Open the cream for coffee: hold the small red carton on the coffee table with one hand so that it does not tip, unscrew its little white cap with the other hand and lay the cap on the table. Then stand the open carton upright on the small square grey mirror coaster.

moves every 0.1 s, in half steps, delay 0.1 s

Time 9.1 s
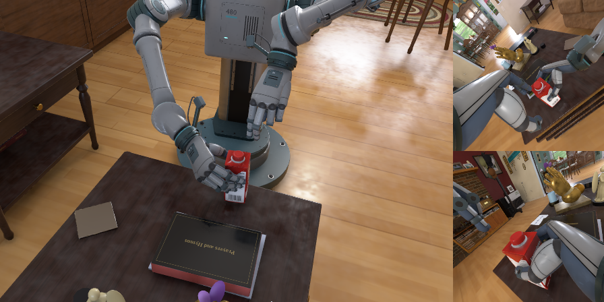C541 R515648405590543499499500400049t515513623i521577623m504576623r487575620l472573608e450596506 L523624416500600501540499592059t515490622i523415623m506415623r492469578l482468570e597567498

R500506511501470499500r501494499e546534485 L467522482499510501500
R502502509501476499500e542538486 L470526482499508501500
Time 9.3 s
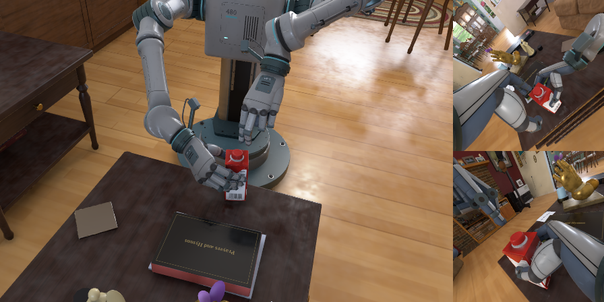C541 R514649407590543511512500401049t515513623i521577623m504576624r487575620l472573608e455599505 L519626414500600501544499590060t515490622i523415623m506415623r492469578l482468570e594569495

R503500506500486500500e524524494 L472528485499510501500
R501502504 L477530486500510500500
